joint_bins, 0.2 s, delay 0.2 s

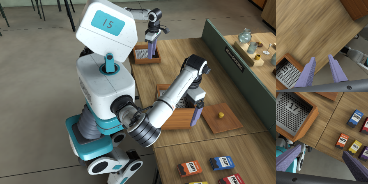R joints 23 134 11 111 -37 105 -157, 250 -362 282, 0 0 -100, 0 -100 0, 128. L joints 121 35 -89 96 118 -104 9, 415 146 206, 0 -1 -100, -84 -55 0, 40. Torso joints 217. Base. Camera -261 -804 1029, 38 60 -70, 87 -50 4

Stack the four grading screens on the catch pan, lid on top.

128 128 128 128 128 128 128 255 128 128 128 127 128 128 128 79 128 128 128 127
